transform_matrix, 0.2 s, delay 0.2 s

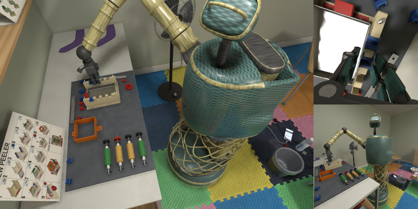R 705 -399 100, -2 1 -100, 3 -100 -1, 35. Base. Camera 434 568 1012, -9 -58 -81, -98 20 -4
matrix: 0.999 0.034 -0.016 0.705 0.034 -0.999 0.005 -0.399 -0.016 -0.006 -1.000 0.100; gripper: 0.035
base: 0.000 0.000 0.000

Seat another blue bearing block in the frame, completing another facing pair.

matrix: 0.999 0.034 -0.016 0.707 0.034 -0.999 0.006 -0.400 -0.016 -0.007 -1.000 0.121
